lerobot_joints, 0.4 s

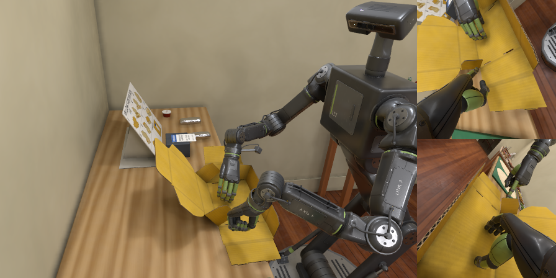R joints 32 21 -43 91 56 -66 -49, 479 -35 818, 21 0 -98, 12 99 3, 65, tips 14 4 124, 21 85 126, 4 82 125, -12 84 121, -27 85 109. L joints 30 35 -26 99 49 -87 -43, 489 247 863, 9 35 -93, -39 87 29, 0, tips 32 -81 91, 27 -146 94, 5 -40 64, -10 -38 58, -21 -37 54. Torso joints 455. Base. Camera 714 904 1565, -14 -87 -47, -99 15 2
{"right_j1.pos": 32.1, "right_j2.pos": 21.5, "right_j3.pos": -42.8, "right_j4.pos": 91.4, "right_j5.pos": 55.7, "right_j6.pos": -65.8, "right_j7.pos": -48.5, "right_grip.pos": 68, "right_thumb_x.pos": 14.1, "right_thumb_y.pos": 3.5, "right_thumb_z.pos": 124.2, "right_index_x.pos": 21.0, "right_index_y.pos": 85.0, "right_index_z.pos": 125.6, "right_middle_x.pos": 4.3, "right_middle_y.pos": 82.4, "right_middle_z.pos": 125.4, "right_ring_x.pos": -12.1, "right_ring_y.pos": 83.5, "right_ring_z.pos": 121.1, "right_little_x.pos": -27.4, "right_little_y.pos": 85.3, "right_little_z.pos": 109.3, "left_j1.pos": 30.0, "left_j2.pos": 34.6, "left_j3.pos": -25.5, "left_j4.pos": 98.7, "left_j5.pos": 48.8, "left_j6.pos": -87.0, "left_j7.pos": -43.4, "left_grip.pos": 0, "left_thumb_x.pos": 31.6, "left_thumb_y.pos": -81.4, "left_thumb_z.pos": 90.6, "left_index_x.pos": 26.6, "left_index_y.pos": -145.7, "left_index_z.pos": 94.4, "left_middle_x.pos": 5.3, "left_middle_y.pos": -40.4, "left_middle_z.pos": 63.8, "left_ring_x.pos": -9.7, "left_ring_y.pos": -37.9, "left_ring_z.pos": 58.5, "left_little_x.pos": -21.3, "left_little_y.pos": -37.4, "left_little_z.pos": 54.5, "t1.pos": 454.8, "forward.pos": 0.0, "left.pos": 0.0, "turn_left.pos": 0.0}

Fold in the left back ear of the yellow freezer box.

{"right_j1.pos": 31.9, "right_j2.pos": 21.4, "right_j3.pos": -43.4, "right_j4.pos": 90.3, "right_j5.pos": 54.8, "right_j6.pos": -65.8, "right_j7.pos": -48.7, "right_grip.pos": 51, "right_thumb_x.pos": 18.4, "right_thumb_y.pos": 11.6, "right_thumb_z.pos": 124.0, "right_index_x.pos": 21.9, "right_index_y.pos": 76.7, "right_index_z.pos": 125.5, "right_middle_x.pos": 4.3, "right_middle_y.pos": 82.6, "right_middle_z.pos": 125.5, "right_ring_x.pos": -12.1, "right_ring_y.pos": 83.7, "right_ring_z.pos": 121.1, "right_little_x.pos": -27.6, "right_little_y.pos": 85.5, "right_little_z.pos": 109.3, "left_j1.pos": 27.3, "left_j2.pos": 34.7, "left_j3.pos": -21.2, "left_j4.pos": 90.0, "left_j5.pos": 58.8, "left_j6.pos": -73.0, "left_j7.pos": -62.8, "left_grip.pos": 0, "left_thumb_x.pos": 31.5, "left_thumb_y.pos": -81.4, "left_thumb_z.pos": 90.5, "left_index_x.pos": 26.6, "left_index_y.pos": -146.1, "left_index_z.pos": 93.9, "left_middle_x.pos": 5.4, "left_middle_y.pos": -40.4, "left_middle_z.pos": 63.7, "left_ring_x.pos": -10.2, "left_ring_y.pos": -37.1, "left_ring_z.pos": 59.3, "left_little_x.pos": -21.1, "left_little_y.pos": -37.5, "left_little_z.pos": 54.5, "t1.pos": 454.5, "forward.pos": 0.0, "left.pos": 0.0, "turn_left.pos": 0.0}
